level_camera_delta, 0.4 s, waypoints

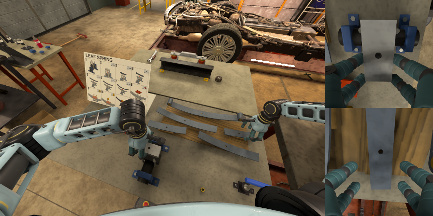R 470 610 308, 1 100 0, 20 0 98, 63, tips 19 -40 131, 19 39 131, -19 39 131, -19 -39 131. L -79 487 184, 0 100 0, -31 0 -95, 36, tips 19 25 130, 19 -27 131, -19 -27 131, -19 25 130. Base. Head -6 52. Camera 664, 0 79 62, 100 0 0

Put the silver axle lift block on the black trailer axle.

R500500500500500500501t500500500i500500500m500500500r500500500 L501512500500501500485t500476492i500538481m500538481r500463482 B500500500 E499500
